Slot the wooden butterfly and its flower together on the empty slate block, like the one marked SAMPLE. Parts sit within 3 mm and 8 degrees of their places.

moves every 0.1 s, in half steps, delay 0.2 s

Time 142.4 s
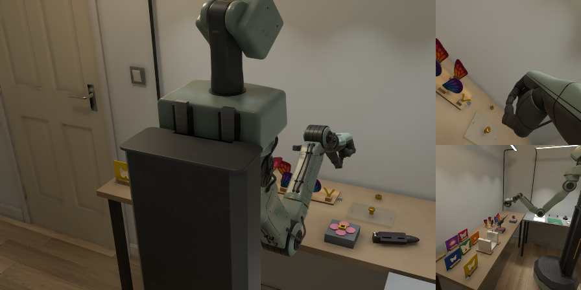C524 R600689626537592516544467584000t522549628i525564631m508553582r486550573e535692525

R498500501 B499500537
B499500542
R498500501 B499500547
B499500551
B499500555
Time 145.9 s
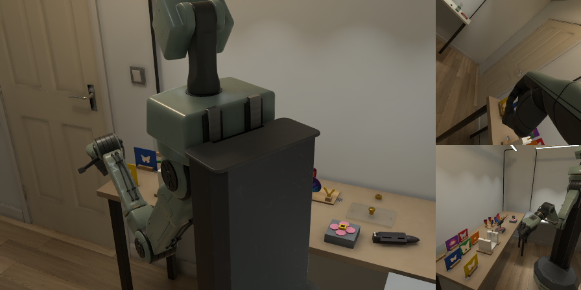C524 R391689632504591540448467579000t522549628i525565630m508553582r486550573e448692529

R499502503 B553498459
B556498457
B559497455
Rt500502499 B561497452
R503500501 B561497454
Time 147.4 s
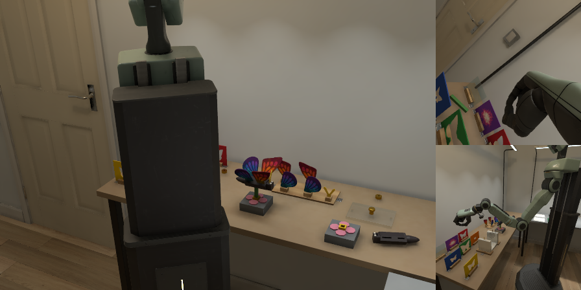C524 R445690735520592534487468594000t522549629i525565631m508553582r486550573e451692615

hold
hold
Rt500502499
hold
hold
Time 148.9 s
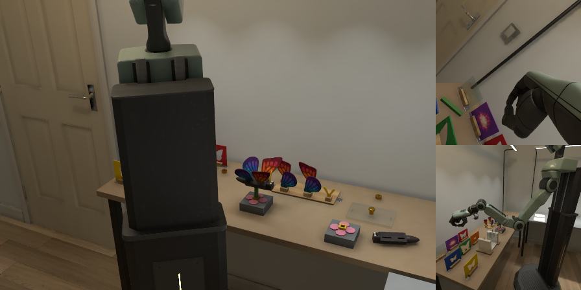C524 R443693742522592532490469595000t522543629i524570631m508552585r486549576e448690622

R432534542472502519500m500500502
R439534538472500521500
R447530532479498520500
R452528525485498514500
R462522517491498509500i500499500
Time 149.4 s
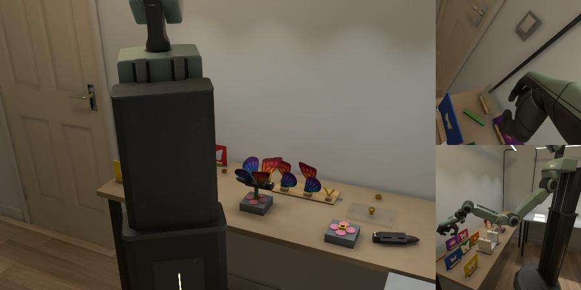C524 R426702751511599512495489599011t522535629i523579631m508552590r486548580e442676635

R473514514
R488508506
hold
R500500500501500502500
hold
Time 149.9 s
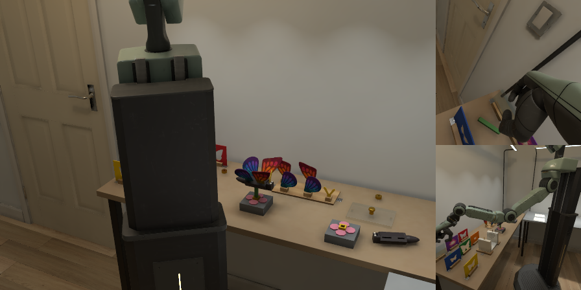C524 R416707756504600504494496600011t522535629i523578631m508552590r486548580e439668641

hold
R500504500
R502516499e500518500
R502534499e500536500
R500548500e500544500
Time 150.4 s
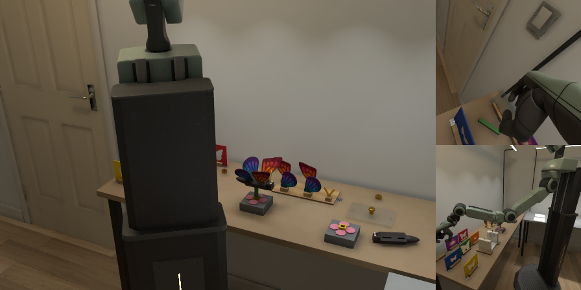C524 R416708756503600504494496600011t522535629i523578631m508552590r486548580e439669641

R498550501e500542500
R500546500e500542500
R500540500e500542500
R500538500e500542500
R500536500e500540500
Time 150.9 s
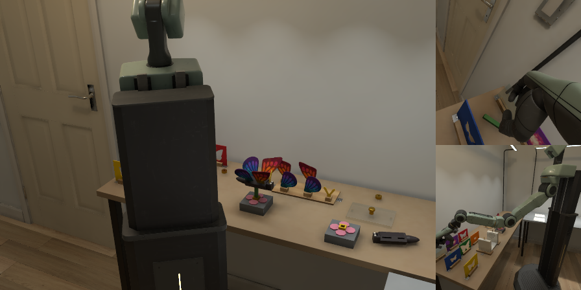C524 R416721756503600504494496600011t522535629i523578631m508552590r486548580e440681641

R500528500e501538502
R500514500e499522503
hold
hold
hold
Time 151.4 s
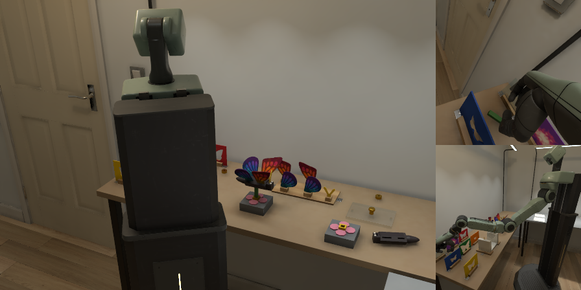C524 R416728756503600504494496600011t522535629i523578631m508552590r486548580e439689641

hold
R500516500
R500530500
R500542500
R500548500
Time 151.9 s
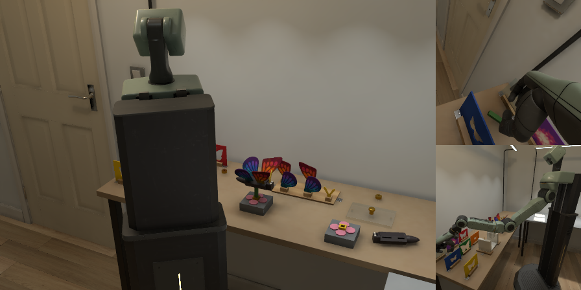C524 R416730756503600504494496600011t522535629i523578631m508552590r486548580e440689641

R500552500
R500550500
R500544500
R500538500
R500528500
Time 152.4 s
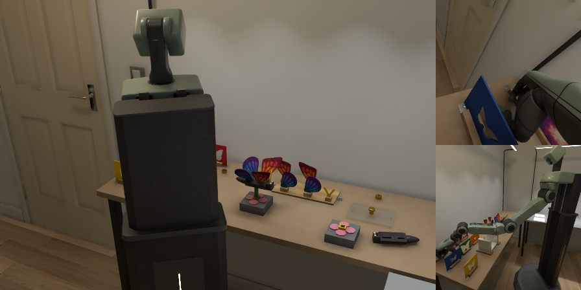C524 R416743756503600504494496600011t522535629i523578631m508552590r486548580e440691640

R500522500
R500512500
hold
hold
Rt500501500i500498500
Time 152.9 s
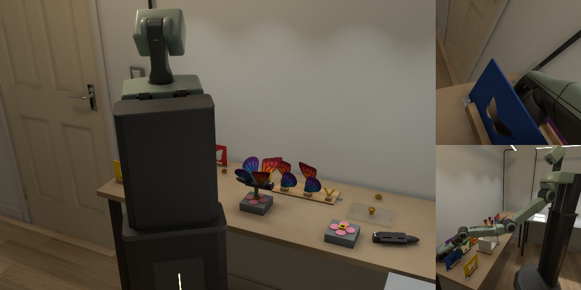C524 R416749756503600504494496600011t522535629i523578631m508552590r486548580e440691640

Rt501505500i501495500
Ri501495500
Rt500504500i501495500
Ri501495500
Ri500495500
Rt500501500i500495500
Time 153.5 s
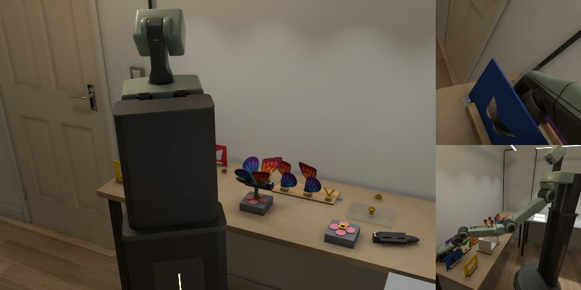C524 R416749756503600504494496600003t522540629i524571631m508552590r486548580e440691640

Rt500503500i500495500
Rt500501499i500498499
Rt501506496i501495496m500500497r500501497
Rt501510494i502491494m500499496r500500496
Rt501511495i502490494
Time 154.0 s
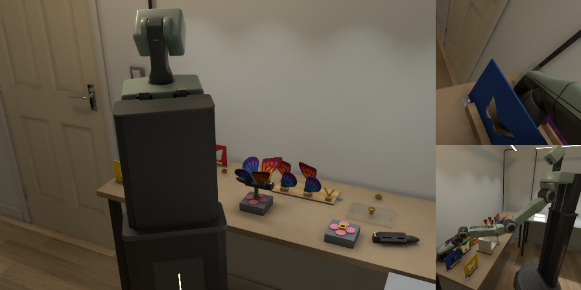C524 R416749756503600504494496600001t522540628i525567631m508552589r486548579e440691640

Rt501511496i502489495m500500496r500500497
Rm500500496r500500497
Rm500500496r500500497
Rt502511495i502489494m500500496r500501497
R500498500m500500496r500501497
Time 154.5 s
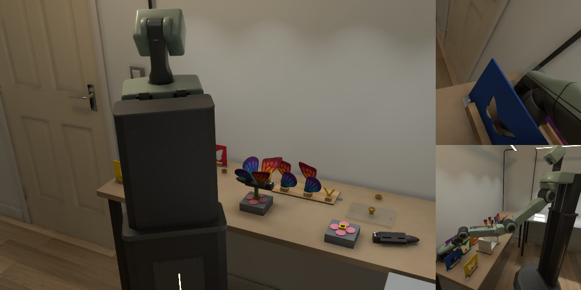C524 R416749756503600504494496600000t522541628i525567631m508552583r486549574e440691640

R500484500
R500470500m500500497r500501497
R502458499
R500452500m500501498r500501497
R500448500
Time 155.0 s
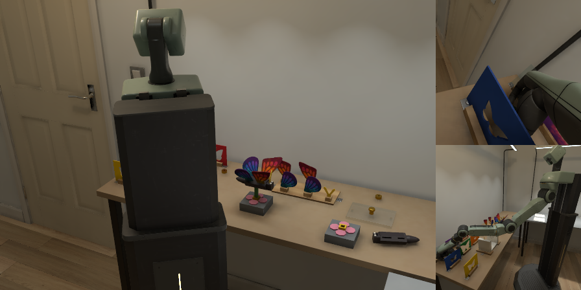C524 R416745756503600504494496600000t522541628i525567631m508552578r486550570e440691640

R500448500
R500448500m500501499r500501499
R500448500
R503446496
R509444491502502499500
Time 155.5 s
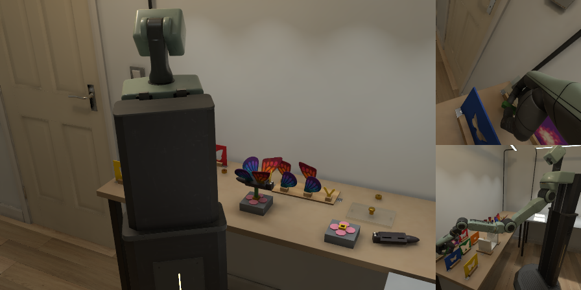C524 R416729756503600505494496600000t522541628i525567631m508554576r486551567e440689641

R525446478505504497500
R541452466508504498500
R553460455510506497500
R561466448510506497500
R567470443512508496500
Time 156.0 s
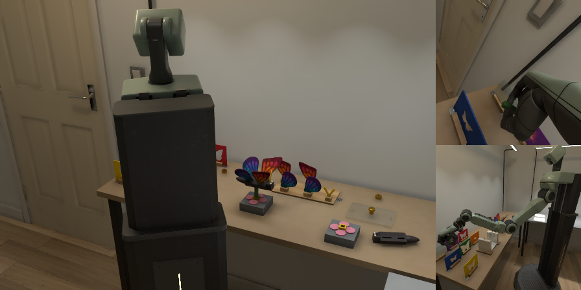C524 R423716750504599510497490599000t522541628i525567631m508554576r486552567e441693638

R577470436512510496500
R587470428512510496500
R594470425512510496500
R593474423510510497500
R592476426508510498500
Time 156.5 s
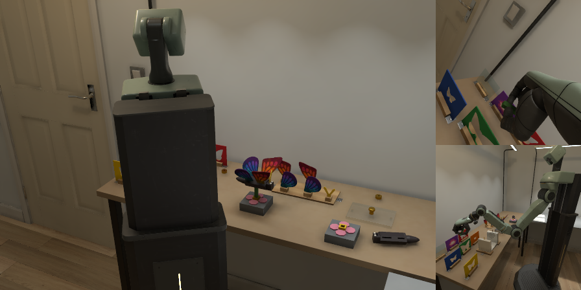C524 R444707733508597522505478597000t522541628i525567631m508554576r486552567e449708625

R592476426508510498500
R594478425506510499500
R596480424506512499500
R597480426504512500500
R597482426504510500500
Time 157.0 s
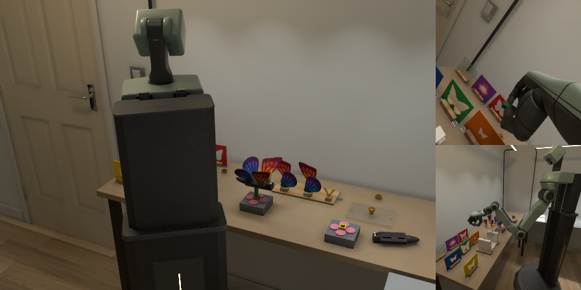C524 R470700713511595530514468594000t522541628i525567631m508554576r486552567e460718611

R594484425504510500500
R594484425503510501500
R597484426501512502500
R598486427501512502500
R598488427501512502500
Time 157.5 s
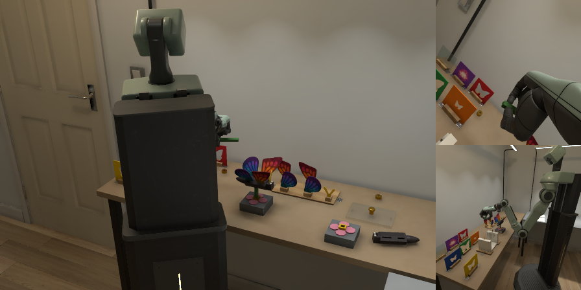C524 R496694692513593534523464590000t522541628i525567631m508554576r486552567e470723600

R599488426499512503500
R598488427499512503500
R598490427499512503500
R597496426497512504500
R593502423496512505500
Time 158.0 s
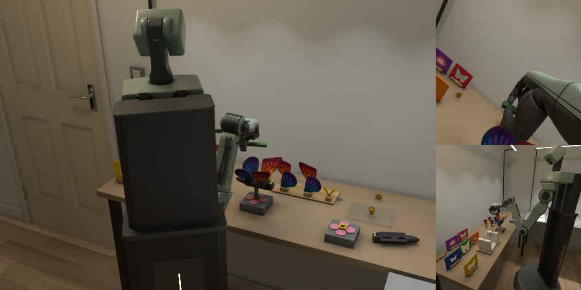C524 R525691670515593533535464586000t522541628i525567631m508554576r486552567e484723591

R589512420495514503500
R584524419495514503500
R572540418496514505500
R564554418493516504500
R552572426491518505500
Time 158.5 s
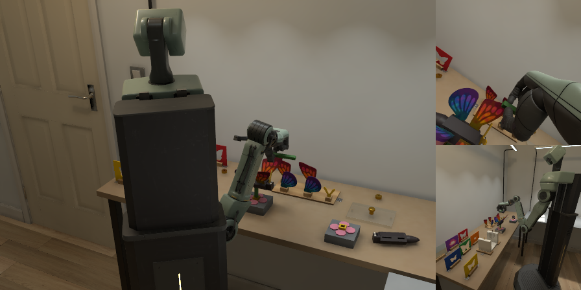C524 R547694650514595529545468583000t522541628i525567631m508554576r486552567e492723583

R544588437488520506500
R534602453484522508500
R526610471479524511500
R519614488476524510500
R513610503478522509500
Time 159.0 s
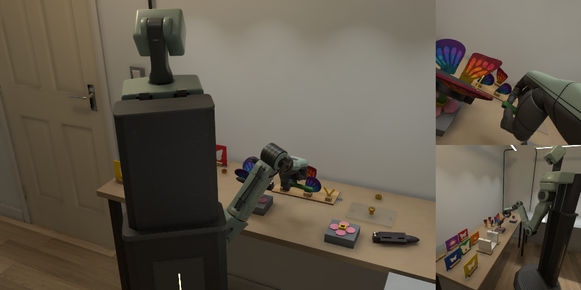C524 R560718632511598516562480576000t522541628i525567631m508554576r486552567e484728572

R506592508483516506500
R504574507490510503500
R500552504
R498534501
R498518501500500500500
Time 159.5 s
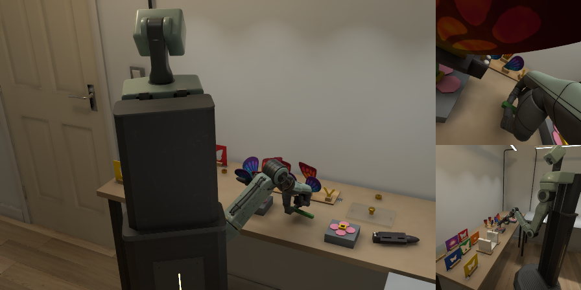C524 R562744631505600500573496568000t522541628i525567631m508554576r486552567e476730570

hold
hold
hold
hold
R500502500504500498500
R500504500506500495500
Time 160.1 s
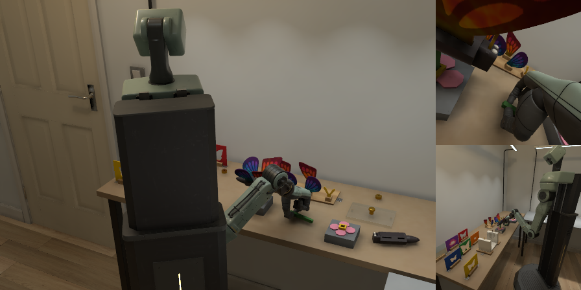C524 R562746632505600500573496568000t522541628i525567631m508554576r486552567e474730569

R499504498508500494500
R499504498506500495500
R500508500504500495500
R500510500502500499500
R500508500
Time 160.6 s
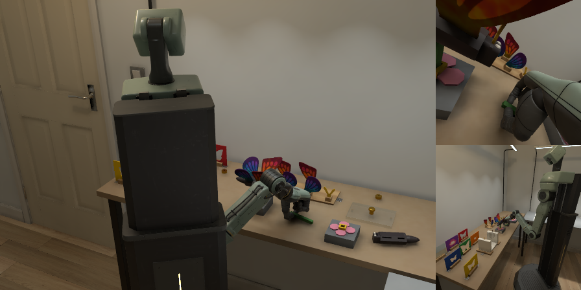C524 R562748632509599505573490568000t522541628i525567631m508554576r486552567e471731567

hold
R500502500
Rt502511496i502489493
hold
hold
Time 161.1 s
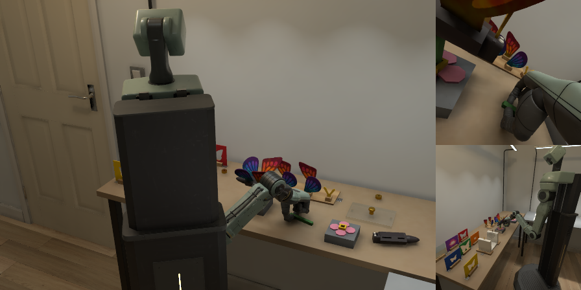C524 R562749632509599506573489567000t522541628i525567631m508554576r486552567e470731566

Rt501505498i501494497
Rt500500499i500499500
Rt500499500i500501500
Rt500499500
Rt500499500i500501500
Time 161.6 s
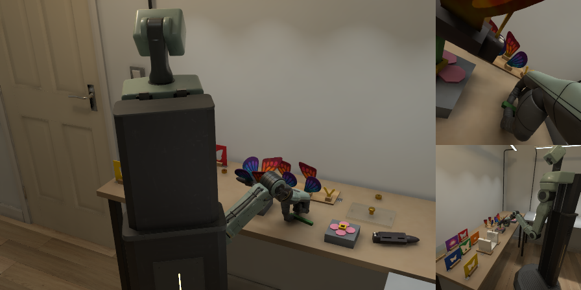C524 R562749632509599506573489567001t522540628i524568631m508554576r486552567e470731566

Rt500498500i500501500
Rt500494500i499505499m500500501r500500501
Rt501490501i499511499m500499506r500498506
Rt501489502m500500507
Rt501491501m500500507r500499506
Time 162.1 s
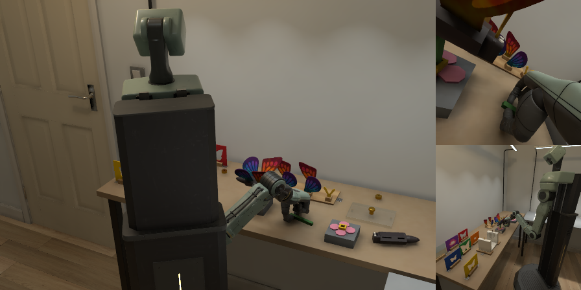C524 R562749632509599506573489567009t522535628i524574630m508553577r486551568e470731566

Ri500501500m500500507r500499507
Rm500499506
Rt500499499m500499505r500499505
Rt500500499
Rt500501499
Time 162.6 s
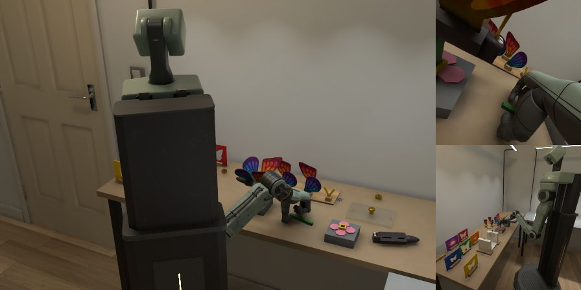C524 R562749632509599506573489567019t523528628i523579630m508552588r486549578e470731567

hold
Rt500502500
Rt500502500
hold
Rt500502501
Rt500501502
Rt500501501
Rt500500501
hold
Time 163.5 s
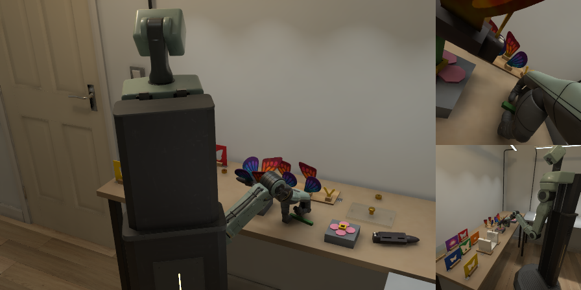C524 R562749632509599506573489567015t522532628i523579630m508552589r486549580e470731566

R500494500
R497480499
R497464499
R498454496t500501500
R507448487503500501500t500502500
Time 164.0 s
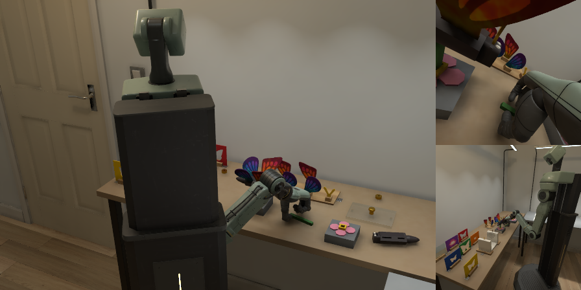C524 R562746632509599506573489567015t522532629i523579630m508552589r486549580e470731567

R524444472509498504500
R541456461510496511500
R553480455505490518500
R551506458501488520500
R537528467500490513500
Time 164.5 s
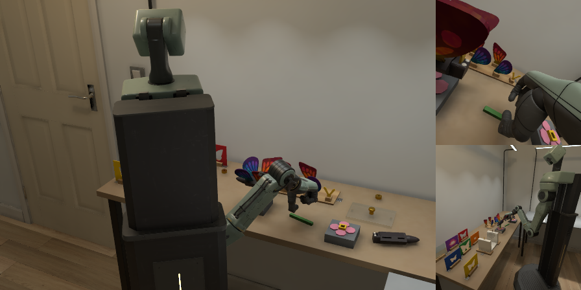C524 R568734625504599511572490569013t523533629i523579630m508552589r486549580e479729569

R519538481499494507500
R505534493
R500522500
hold
hold
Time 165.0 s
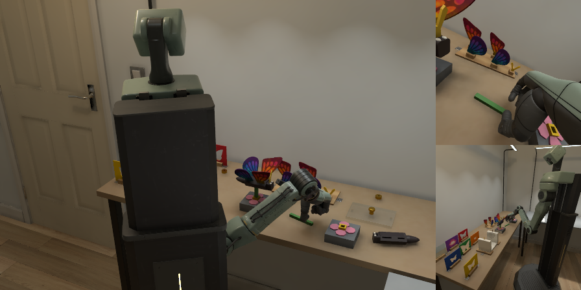C524 R574741619494599511568496573013t523533629i523579630m508552589r486549580e488727568

hold
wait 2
R501512502
R501522502
R498528501
R498528501500502500500
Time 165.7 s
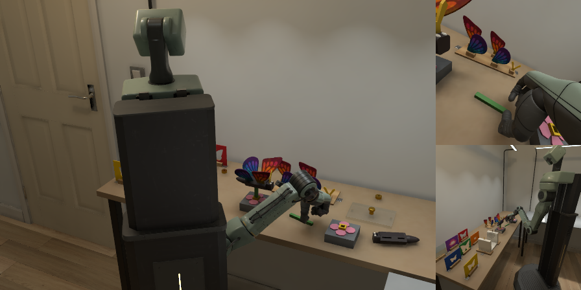C524 R575742619494599511568496573013t523533629i523579630m508552589r486549580e488727568

R500524500
R500518500
hold
hold
hold
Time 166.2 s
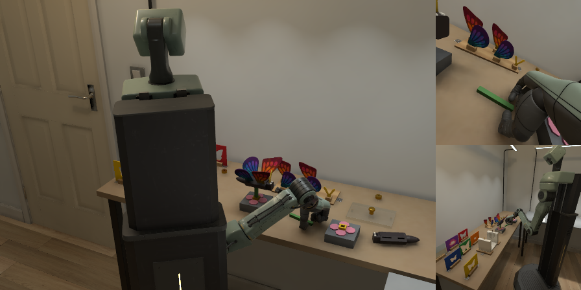C524 R574749619494599511569496573013t523533629i523579630m508552589r486549580e485728567

Rt500501500i500499500
Rt499504500i500495500
hold
Rt500504500i501495500
Ri500495500
Ri500495500
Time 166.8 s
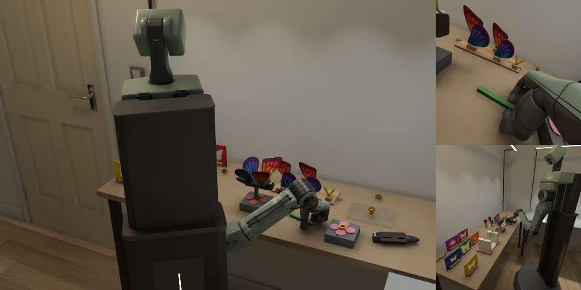C524 R574749619494599511569496573007t522537629i524574630m508552589r486549580e484728567

Rt500502500i500495500
Rt500502500i501495500
Rt500503500i501495500
Rt500500499i500499500
Rt500504498i500497498m500500498r500500499
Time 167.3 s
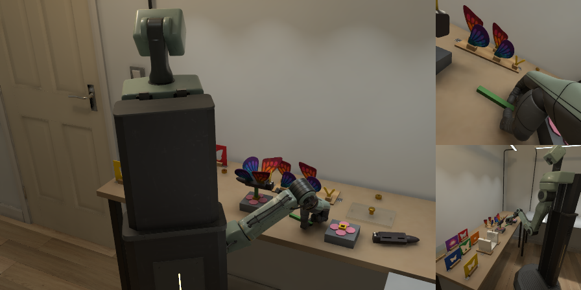C524 R574749619494599511569496573001t522540629i525568631m508552589r486549580e484728567

Rt501509495i501493495m500500496r500500496
Rt501511495i502490494
Rm500500496r500500496
Rt502511495i502489494m500500496r500500497
R500488500m500500496r500500497
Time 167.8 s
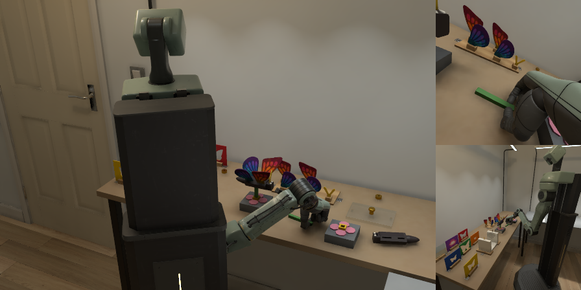C524 R574749619494599511569496573000t522541628i525567630m508552586r486549576e484728567

R500476500m500500496r500501497
R501466497m500500496r500501497
R501462497498500496500
R503452496491498487500m500500497r500501497
R507442496485496474500
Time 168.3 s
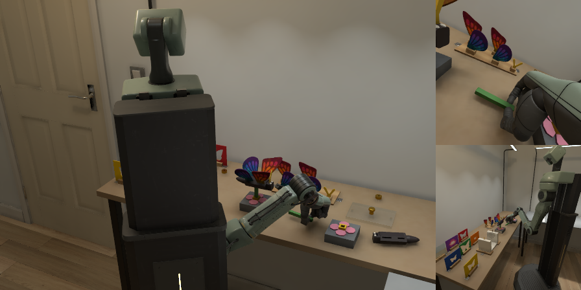C524 R574744619494599511569496573000t522541628i525567630m508552579r486550571e486728567

R510434493476496463500m500501498r500501497
R513432491473496456500
R516434487470494450500
R518436486467494449500
R520438483467494449500
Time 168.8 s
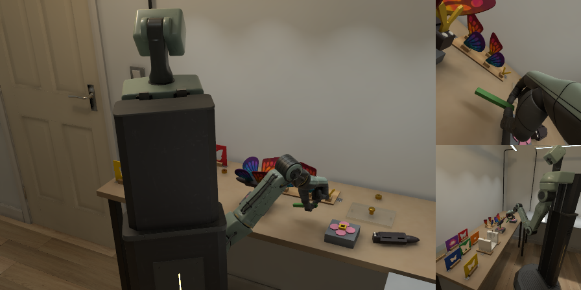C524 R579725616531595490562488577000t522541628i525567630m508553577r486551568e485728570

R523442479467494449500
R526450476467494449500
R531456473465494450500
R535466468465492450500
R538476465467492449500
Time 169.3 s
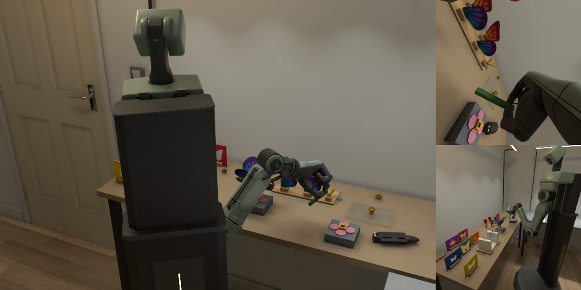C524 R588708609571563467551487585000t522541628i525567630m508553576r486551568e477729570

R541492461469492453500
R541506461471492456500
R535526467478494466500
R525540474485496476500
R512540485492498488500
